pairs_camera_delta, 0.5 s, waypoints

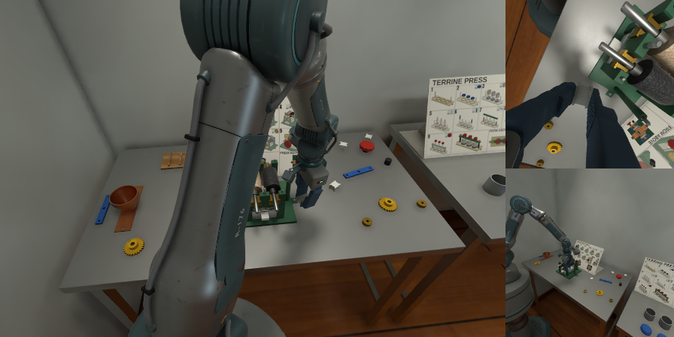R 145 78 765, 1 69 72, -36 -67 65, 24. Base. Camera 713, -2 -74 -67

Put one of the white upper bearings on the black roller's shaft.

position x=-80 y=-38 z=+0 rotation rx=+3.4 ry=+9.4 rz=+10.8 grip=-24
